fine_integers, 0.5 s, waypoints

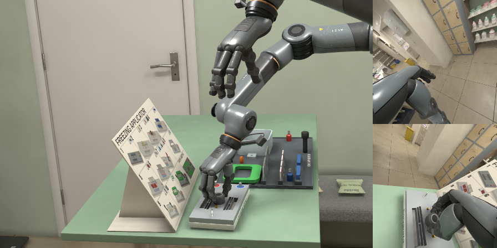R 642 -24 60, 0 0 -100, 83 56 0, 23, tips 16 27 123, 25 67 124, 6 66 124, -13 40 60. L 602 336 463, 0 0 -100, -71 -70 0, 96, tips 17 13 122, 29 -106 123, 6 -107 125, -18 -107 121. Camera 682 1517 748, 2 -96 -29, -100 0 -7
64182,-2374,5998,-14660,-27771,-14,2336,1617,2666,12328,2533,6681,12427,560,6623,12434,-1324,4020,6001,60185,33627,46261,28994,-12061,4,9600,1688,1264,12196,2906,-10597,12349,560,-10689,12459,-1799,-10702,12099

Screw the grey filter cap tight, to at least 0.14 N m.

64181,-2328,5841,-20185,-24056,49,860,2174,6278,10821,2432,4877,11828,560,4943,11653,-1338,4216,5683,60170,33654,46259,28999,-12049,4,9600,1684,1263,12196,2906,-10597,12349,560,-10689,12460,-1799,-10703,12099
